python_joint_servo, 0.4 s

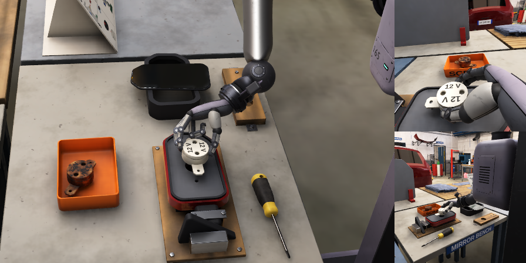R joints 79 55 53 123 -26 48 -3, 453 -39 90, 31 76 -58, 93 -37 2, 47, tips 12 8 105, 20 68 105, 6 68 105, -9 37 47. Torso joints 809. Base. Camera 665 871 969, -17 -73 -67, -98 18 6
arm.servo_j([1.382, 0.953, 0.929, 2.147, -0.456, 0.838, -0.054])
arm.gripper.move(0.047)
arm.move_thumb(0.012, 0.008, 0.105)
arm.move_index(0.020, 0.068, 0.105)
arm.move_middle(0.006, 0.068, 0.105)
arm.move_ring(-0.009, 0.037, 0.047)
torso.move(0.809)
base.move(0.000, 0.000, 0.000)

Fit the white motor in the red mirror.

arm.servo_j([1.360, 0.918, 0.939, 2.114, -0.471, 0.850, -0.033])
arm.gripper.move(0.032)
arm.move_thumb(0.015, 0.029, 0.102)
arm.move_index(0.019, 0.058, 0.104)
arm.move_middle(0.005, 0.058, 0.103)
